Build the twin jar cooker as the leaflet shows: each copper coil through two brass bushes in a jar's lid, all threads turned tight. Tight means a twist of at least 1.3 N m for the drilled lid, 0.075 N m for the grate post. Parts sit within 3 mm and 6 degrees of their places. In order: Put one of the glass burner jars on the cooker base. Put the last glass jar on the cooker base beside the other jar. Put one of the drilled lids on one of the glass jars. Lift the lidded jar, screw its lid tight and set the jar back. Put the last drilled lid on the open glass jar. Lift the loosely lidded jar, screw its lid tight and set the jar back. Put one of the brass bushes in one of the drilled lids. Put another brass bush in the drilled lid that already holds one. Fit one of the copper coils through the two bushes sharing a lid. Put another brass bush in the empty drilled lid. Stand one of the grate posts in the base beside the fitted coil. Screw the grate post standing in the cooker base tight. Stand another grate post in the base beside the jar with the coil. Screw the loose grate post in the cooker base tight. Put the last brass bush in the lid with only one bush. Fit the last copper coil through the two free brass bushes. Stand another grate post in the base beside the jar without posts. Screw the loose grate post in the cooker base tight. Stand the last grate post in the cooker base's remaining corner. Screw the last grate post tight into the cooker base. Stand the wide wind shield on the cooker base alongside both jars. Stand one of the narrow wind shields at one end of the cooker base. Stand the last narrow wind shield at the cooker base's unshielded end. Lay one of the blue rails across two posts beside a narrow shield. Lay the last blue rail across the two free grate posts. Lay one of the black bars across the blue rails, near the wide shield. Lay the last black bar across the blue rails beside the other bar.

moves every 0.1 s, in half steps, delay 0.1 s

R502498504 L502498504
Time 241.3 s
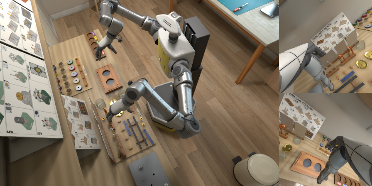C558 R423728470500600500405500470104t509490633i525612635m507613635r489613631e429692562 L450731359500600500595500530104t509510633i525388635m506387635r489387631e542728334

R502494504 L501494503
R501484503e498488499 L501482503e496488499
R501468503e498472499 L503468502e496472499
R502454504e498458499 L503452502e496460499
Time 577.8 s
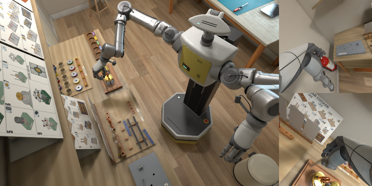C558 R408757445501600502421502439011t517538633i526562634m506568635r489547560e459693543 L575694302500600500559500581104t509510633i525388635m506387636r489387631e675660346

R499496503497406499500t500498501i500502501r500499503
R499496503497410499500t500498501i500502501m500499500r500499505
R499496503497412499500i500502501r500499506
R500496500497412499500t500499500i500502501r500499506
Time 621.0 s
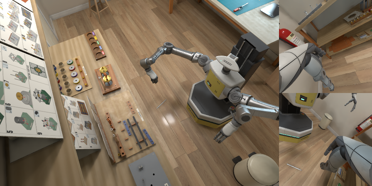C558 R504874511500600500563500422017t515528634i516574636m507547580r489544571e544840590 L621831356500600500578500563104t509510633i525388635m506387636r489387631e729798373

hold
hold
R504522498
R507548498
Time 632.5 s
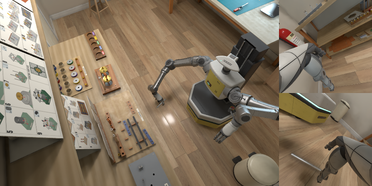C558 R520989514504600496569495428097t509494634i525606637m507608635r489544571e554896581 L621832356500600500578500563104t509510633i525388635m506387636r489387631e729798373

R498510499t501509499i500495498m500490500
R498510499t501509500i500494499m500489500
R497510500t502509500i500492500m500489500
R497510500t502510500i500491500m500489500
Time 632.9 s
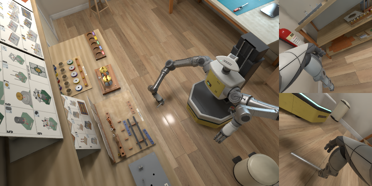C558 R520991514504600496569495428071t512508634i526598635m507592635r489544571e554898579 L621832356500600500578500563104t509510633i525388635m506387636r489387631e729798373

R498510499t502510500i500490500m500490500
R498510499t502510500i500490500m500490500
R498510499t501509500i500489500m500490500
R498510499t501509500i500489500m500495500
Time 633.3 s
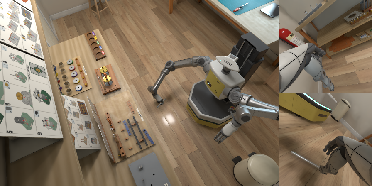C558 R520994513504600496569495428045t514521634i525585635m507579635r489544571e554899577 L621832356500600500578500563104t509510633i525388635m506387636r489387631e729798373

R498510499502498501500t501507500i500489500m500495500
R500510500t500501500i500499500r500500499
R498510499i500499500m500499500r500499500
R497510500t500501500i500498500m500499500r500499500
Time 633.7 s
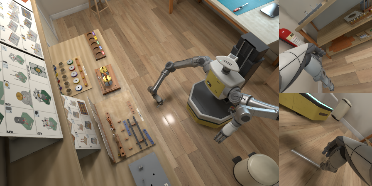C558 R519996513503600497569495428030t515528634i525574636m507573635r489544571e554900576 L621832356500600500578500563104t509510633i525388635m506387636r489387631e729798373

R497510500t500503499m500498499r500501500
R498510499t500501500i500499500m500499500r500501500
R498510499i500499500
R498510499t500504500i500497500m500499500r500500499
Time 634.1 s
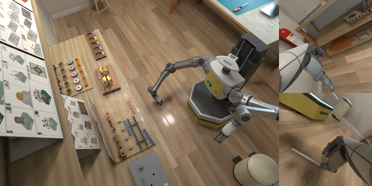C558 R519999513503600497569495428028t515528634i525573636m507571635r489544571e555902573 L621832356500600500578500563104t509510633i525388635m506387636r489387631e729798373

R497510500t500501500i500499500m500501500r500499500
R498510499
R498510499r500500501
R498510499
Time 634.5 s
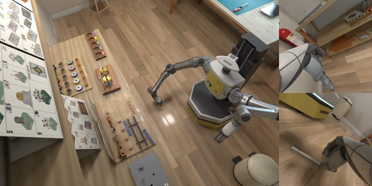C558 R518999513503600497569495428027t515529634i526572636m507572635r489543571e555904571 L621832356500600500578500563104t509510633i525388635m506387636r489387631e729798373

R498510499
R498510499
R500508500
R500506500
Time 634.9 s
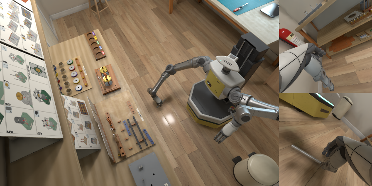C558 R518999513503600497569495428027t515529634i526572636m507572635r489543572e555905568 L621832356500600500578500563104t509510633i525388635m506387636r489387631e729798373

R499504502
R498502499
hold
R500500500
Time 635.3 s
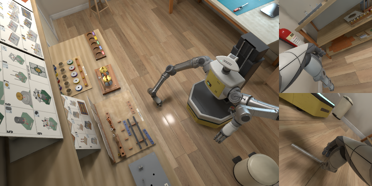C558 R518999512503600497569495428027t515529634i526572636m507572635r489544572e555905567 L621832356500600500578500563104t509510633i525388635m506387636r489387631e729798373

hold
hold
R500506500502498501500
R500514500
R500520500499498502500
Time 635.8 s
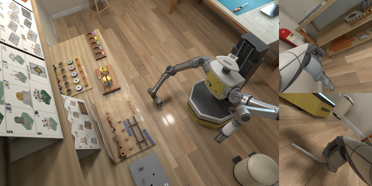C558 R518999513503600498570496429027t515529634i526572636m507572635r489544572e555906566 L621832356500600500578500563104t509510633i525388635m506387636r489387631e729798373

R502520501499498502500
R502518501
R500518500
R500514500
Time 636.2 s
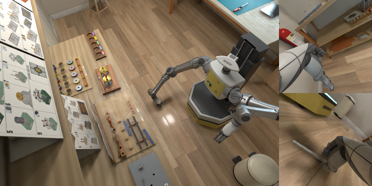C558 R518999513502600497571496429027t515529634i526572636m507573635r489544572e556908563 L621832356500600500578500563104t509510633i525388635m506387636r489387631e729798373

R500510500
hold
R500502500
hold
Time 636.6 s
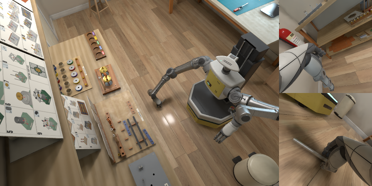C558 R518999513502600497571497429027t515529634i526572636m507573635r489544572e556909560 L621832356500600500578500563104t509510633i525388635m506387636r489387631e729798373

hold
Rt500500501
hold
Rt500499501
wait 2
Rt501504500i500496500m500497500
Rt501505500i500494500m500495500
Rt501506500i500494500m500495500
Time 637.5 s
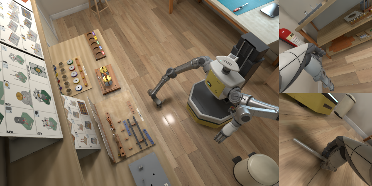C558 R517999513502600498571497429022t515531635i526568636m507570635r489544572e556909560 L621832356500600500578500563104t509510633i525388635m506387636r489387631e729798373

Rt501506500i500494500m500495500
Rt501507500i500494500m500495500
Rt501508499i500500499m500495500
Rt502510499i500502500m500495500
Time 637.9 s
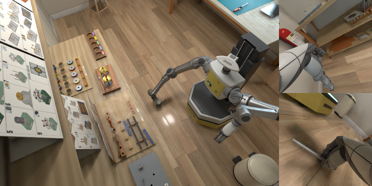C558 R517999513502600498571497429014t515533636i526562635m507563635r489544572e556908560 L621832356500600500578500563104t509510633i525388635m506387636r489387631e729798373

Rt502511499m500495500
Ri500501500m500495500
Rt501508498i500498499m500499499
Rt502514496i499495499m500497498r500500498
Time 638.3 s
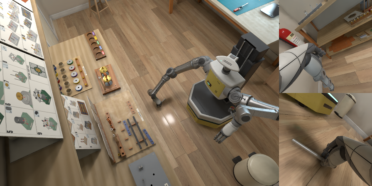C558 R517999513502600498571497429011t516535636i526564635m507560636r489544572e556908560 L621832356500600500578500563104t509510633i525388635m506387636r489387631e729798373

Rt503521493i499493498m500494496r500500497
Rt503523492i499493498m499491496r500500497
Rt502522493r500500497
Rt502521493i499494498m499490496r500500497
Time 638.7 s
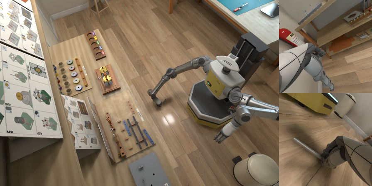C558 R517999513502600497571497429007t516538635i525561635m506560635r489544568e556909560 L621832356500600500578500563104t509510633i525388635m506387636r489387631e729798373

Rt502521493r500500497
Rt502521493r500500497
Rt501516495i499496499m500493497r500501497
Rt501511497i500499500m500495498
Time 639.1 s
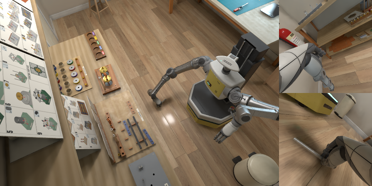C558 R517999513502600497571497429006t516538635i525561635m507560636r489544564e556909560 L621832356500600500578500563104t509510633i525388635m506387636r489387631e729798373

R503502500t501511497r500501500
R504496501t501511497r500500501
R504486501495500503500t501511497r500500502
R505476504489500509500t501511497i499497499e506486561
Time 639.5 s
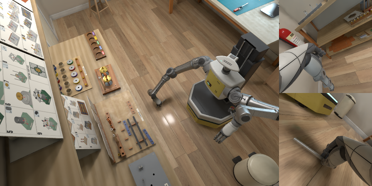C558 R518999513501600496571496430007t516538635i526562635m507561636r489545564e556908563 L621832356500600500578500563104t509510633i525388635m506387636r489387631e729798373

R506468505487500515500t500510497m499494497
R508466507484500518500t500510497
R506468505483500517500t500510497
R506468505484500515500t500510497
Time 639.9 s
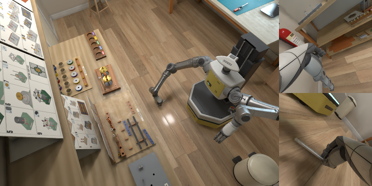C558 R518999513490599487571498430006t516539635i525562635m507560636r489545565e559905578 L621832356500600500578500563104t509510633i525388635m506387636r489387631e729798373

R505476504487500512500t500509497
R503486503t501509497m500497498
Rt500505499
Rt499496502i501502501m501502502r500499506
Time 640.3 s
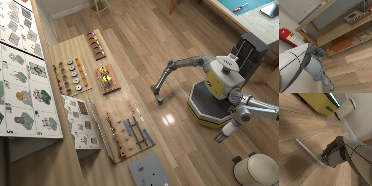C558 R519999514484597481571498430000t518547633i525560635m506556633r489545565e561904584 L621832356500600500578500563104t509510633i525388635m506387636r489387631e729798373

Rt500498502i501498501m500499502
Rt500500501
Ri500495500m500498500
Rt500501500i500498500
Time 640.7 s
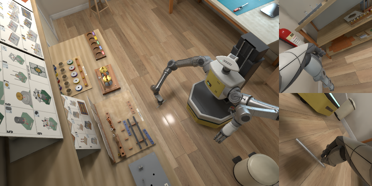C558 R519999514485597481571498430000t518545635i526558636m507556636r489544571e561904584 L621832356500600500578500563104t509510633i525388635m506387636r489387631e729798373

Rt498491502i501510503m500496496
Rt496477503i501528504m498486477
Rt493459501i495541501m499487459
Rt493456497i493537497m500498456
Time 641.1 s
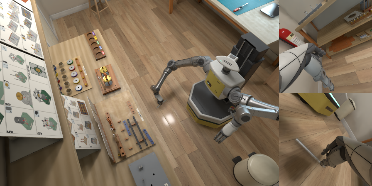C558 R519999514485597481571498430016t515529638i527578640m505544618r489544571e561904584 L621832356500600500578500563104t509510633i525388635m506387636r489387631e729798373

Ri494525496m501505472
Rt498485496i494514496m501505489
Rm501502496
hold
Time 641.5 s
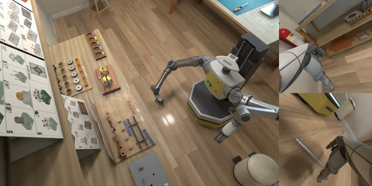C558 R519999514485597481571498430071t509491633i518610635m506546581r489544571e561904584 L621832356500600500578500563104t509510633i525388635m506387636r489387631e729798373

R500500500t501504501i499497501
R502502501501500498500t501508501i499492501
R503502503503502497500t502511501i500490501
R503502503503502497500t502511500i500490500
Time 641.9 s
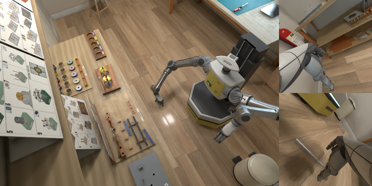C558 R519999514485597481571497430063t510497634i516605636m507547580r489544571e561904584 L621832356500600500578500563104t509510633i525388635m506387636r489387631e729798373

R503502503504502498500t502510499i500491499
R506502502504502498500t502510495i500490495
R506502502504502495500t502510492i500490492
R505504504t502509490i500491490
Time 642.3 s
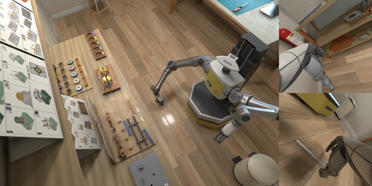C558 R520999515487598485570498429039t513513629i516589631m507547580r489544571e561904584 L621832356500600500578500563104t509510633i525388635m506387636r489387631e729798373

R503504503503502497500t502509493i500491493
R505502504505502497500t502509496i501491496
R504502501t501507499i501490499
R504502501504500498500i501495500
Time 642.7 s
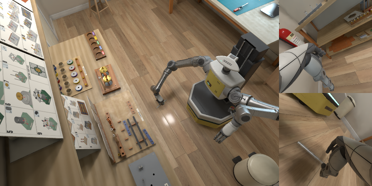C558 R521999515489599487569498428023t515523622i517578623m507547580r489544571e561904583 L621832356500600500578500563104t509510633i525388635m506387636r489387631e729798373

R503504503503502497500t501503500i501495500
R503502503504502495500t501503500i501496500
R506502502504502495500t500503500
R506502502504502498500t501504500
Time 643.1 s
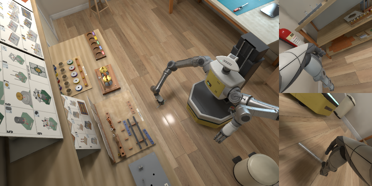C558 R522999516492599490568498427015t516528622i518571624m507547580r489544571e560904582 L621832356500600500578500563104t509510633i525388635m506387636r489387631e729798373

R504504501504502498500t500503499i500496499
R503502503503502497500t500501500i499500500
R504502501504500495500t500501500
R505502504504502495500
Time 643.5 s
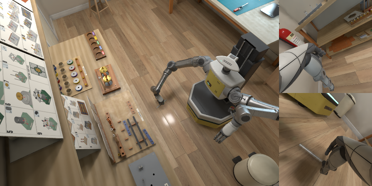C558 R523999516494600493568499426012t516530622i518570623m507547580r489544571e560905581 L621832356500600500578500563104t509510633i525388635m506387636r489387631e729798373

R504502501
R504502501504502498500
R504504501505502497500
R504504501
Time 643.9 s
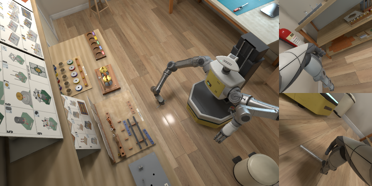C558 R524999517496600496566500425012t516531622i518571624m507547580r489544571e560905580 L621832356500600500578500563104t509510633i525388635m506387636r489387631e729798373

R505502504503502497500
R505502504503500497500
R503502503503500497500
R503502500503502497500
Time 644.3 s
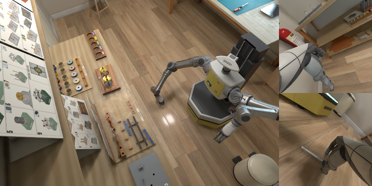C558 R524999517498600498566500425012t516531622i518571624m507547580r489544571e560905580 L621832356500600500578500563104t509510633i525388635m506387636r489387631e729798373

R503502503504502498500
hold
R502500501501500498500
hold
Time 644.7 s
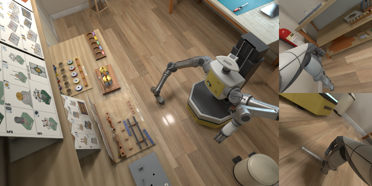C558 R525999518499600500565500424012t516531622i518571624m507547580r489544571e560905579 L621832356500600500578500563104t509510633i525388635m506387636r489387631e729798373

hold
R501510498
R500520497
R501524498
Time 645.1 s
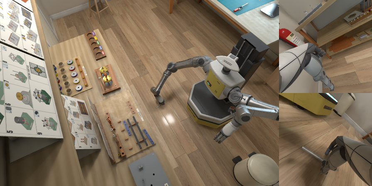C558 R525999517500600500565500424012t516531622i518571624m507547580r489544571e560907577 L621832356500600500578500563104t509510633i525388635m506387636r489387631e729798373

R500522500502500501500
R500520500
R498518499
R499514502500500500500
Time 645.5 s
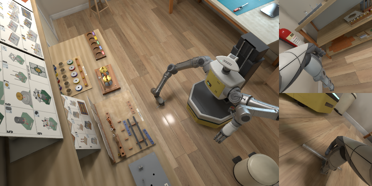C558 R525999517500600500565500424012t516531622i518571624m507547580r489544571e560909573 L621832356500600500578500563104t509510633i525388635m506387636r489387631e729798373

R500512500
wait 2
Rt500502500i500499500
Rt500505499i500496499m500500497r500500498
Rt500505499r500500497
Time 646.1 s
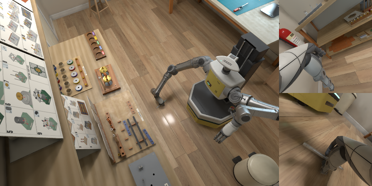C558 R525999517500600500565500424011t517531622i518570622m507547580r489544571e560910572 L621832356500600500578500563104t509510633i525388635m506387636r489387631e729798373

Rt500504499m500500496r500500497
Rt500503500i500497500m500500497r500500497
Rt500502500m500500497r500500497
Ri500497500m500500497r500500497
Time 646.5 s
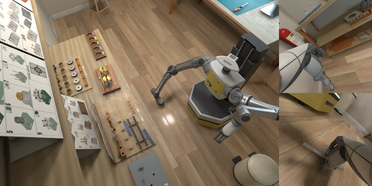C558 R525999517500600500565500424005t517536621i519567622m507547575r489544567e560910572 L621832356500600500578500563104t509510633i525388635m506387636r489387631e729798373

Rt500502500m500500497r500501497
Rt500502500i500497500m500500497r500501497
Rt500502500m500501497
Rt500502500r500501498
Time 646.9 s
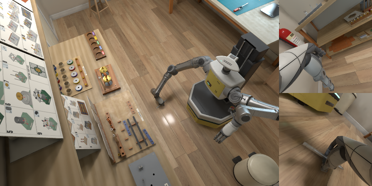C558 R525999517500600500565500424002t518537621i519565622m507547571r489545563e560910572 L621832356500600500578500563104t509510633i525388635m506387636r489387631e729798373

Rt500502500
R500500503i500497500
R500496503e495492503
R500488503t500502500
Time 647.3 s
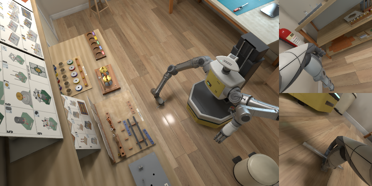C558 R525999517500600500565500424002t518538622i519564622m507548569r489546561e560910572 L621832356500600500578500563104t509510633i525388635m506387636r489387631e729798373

R500482503t500503499i501497499
R501478498t500504499
R500478500t500504499i500496499
R500478500t500503499
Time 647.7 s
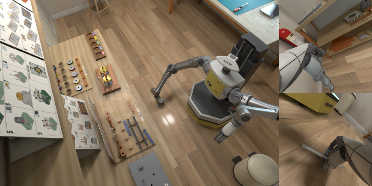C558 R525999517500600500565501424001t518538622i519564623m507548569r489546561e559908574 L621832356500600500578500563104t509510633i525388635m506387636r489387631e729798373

R500480500t500503499
R500486500t500504499
Rt500504499i501496498
Rt500504499
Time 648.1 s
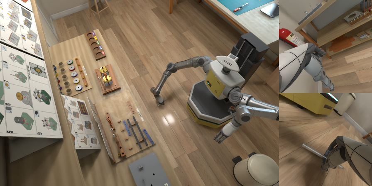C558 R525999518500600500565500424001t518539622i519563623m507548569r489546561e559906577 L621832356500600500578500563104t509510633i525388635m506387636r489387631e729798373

hold
hold
Lr500502500
Lr499521500
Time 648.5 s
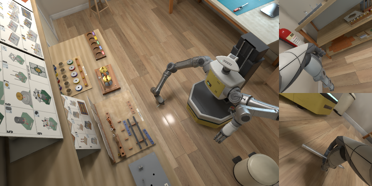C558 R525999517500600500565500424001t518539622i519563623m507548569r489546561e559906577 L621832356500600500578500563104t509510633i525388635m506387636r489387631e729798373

Lr499554485
Lr500564453
Lr501540445
Lr502512461
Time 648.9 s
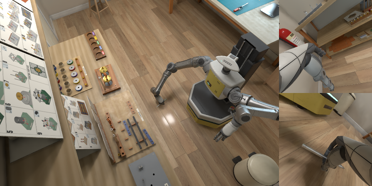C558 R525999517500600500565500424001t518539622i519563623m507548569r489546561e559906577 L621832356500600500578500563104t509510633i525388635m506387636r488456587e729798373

hold
Lr500500495
R500496500499500502500 L499500502502500501500t501496501i500501501m501502500
R502480501493500508500 L481504507507502504500t501493501i500505501m501506500
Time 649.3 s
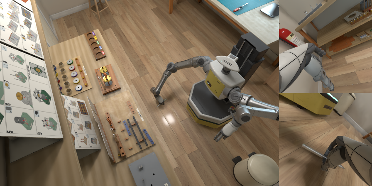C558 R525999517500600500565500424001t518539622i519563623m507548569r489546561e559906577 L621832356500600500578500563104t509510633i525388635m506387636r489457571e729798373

R502460501487500515500 L458512511515506510500t501491500i500507500m500509499
R503444497482500521500 L433522516522510514500t502490500i500509500m500510500
R502436489477500523500 L419528520530510518500t502490500i500509500m500510500
R504434474477500523500 L409530522533512520500t502490500i500510500m500510500
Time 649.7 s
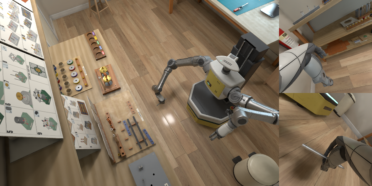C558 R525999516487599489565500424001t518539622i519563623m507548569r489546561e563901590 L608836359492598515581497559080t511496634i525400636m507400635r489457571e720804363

R503430457477500523500e511474542 L407530522533512523500t502490500i500510500m500510500
R505430446477498523500 L405532524533512523500t502490500i500510500m500510500
R503430444476498524500 L407534525534512522500t502490500i500510500m500511500
R503432444476498524500 L410538527534512522500t502491500i500510500m500511500
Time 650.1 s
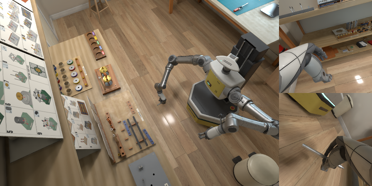C558 R525986507473593476566500425001t518539622i519563623m507548569r489546561e564897597 L590841364482591536586497551057t513485634i525412636m507411635r489457571e711813354

R502430443476500524500 L411542532534510522500t500499500i500501500m500501500
R505432443477500523500 L415548537534510519500t500491499i500505499m500505499r500500498
R505430443476498524500 L416552538534510519500t500501500i500504500m500503500r501500500
R502428443477498523500 L419560544535510520500t500501500i500501500m500501500
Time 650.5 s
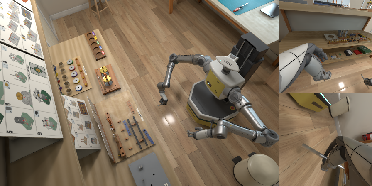C558 R525970493456581461566499425001t518539622i519563623m507548569r489546561e567896601 L570851373475575561591496542040t514476634i525420635m507420635r489457570e693832343

R503430444477500523500 L425566549537510519500t500492499i500504499m500504499r500499500
R503430444479500521500 L429572555537510516500t500500501i500501500m500501500r500500501
R503428444480498523500 L433576558535510515500t500498500i500502500m500502500e432598496
R503428444482498521500 L439582561535510515500t499503501i500499501m500499501e438604504
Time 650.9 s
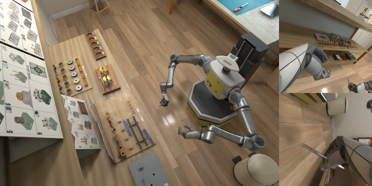C558 R524955481445567450567499426001t518539622i519563623m507548569r489546561e569899601 L554865384473554580594497534038t514476634i525422635m507422635r490457571e680851341

R503428444481500518500 L444584565534510513500t500501500e439610513
R503428447483500517500 L446586565535510512500e439614521
R503426447483500517500 L447586567533510510500e436624534
R502426449483500517500 L447586567533510510500e437632548
